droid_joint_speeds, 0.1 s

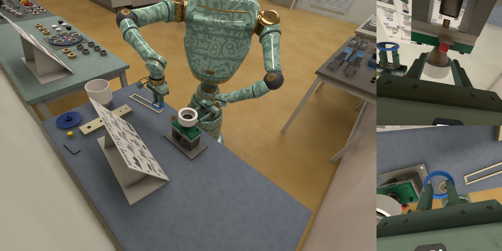R joints 96 38 -107 94 114 -86 111, 497 -201 193, 0 0 -100, -50 -87 0, 28. L joints 65 20 -124 94 101 84 105, 485 -2 143, 86 -50 0, 50 86 0, 56. Torso joints 366. Base. Camera 1162 80 792, -68 -12 -73, -25 97 7

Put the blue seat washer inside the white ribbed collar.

[0.29, -0.57, 0.10, -0.38, 0.49, -0.31, 0.24, 0.69, 0.00, 0.00, 0.00, 0.00, 0.00, 0.00, 0.00, 0.50, 0.000, 0.000, 0.000, 0.00]
